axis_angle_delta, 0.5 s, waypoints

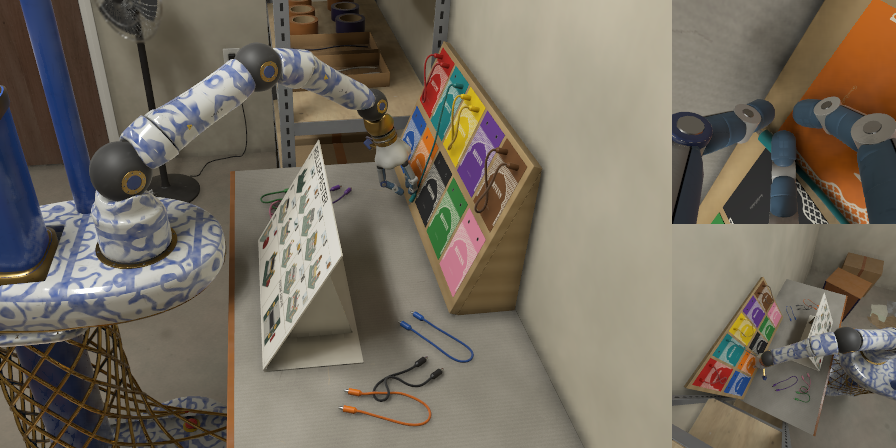R 678 294 59, 37 0 -93, 93 1 37, 16, tips 0 -16 147, 14 8 147, -14 8 147. Base. Camera 329 -1131 963, 10 81 -57, 99 -12 -1

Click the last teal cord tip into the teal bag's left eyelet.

position: -3.9 0.0 5.1; gripper: 7.3; thumb: 0.0 -3.0 0.0; index: 2.6 1.5 0.0; middle: -2.6 1.5 0.0
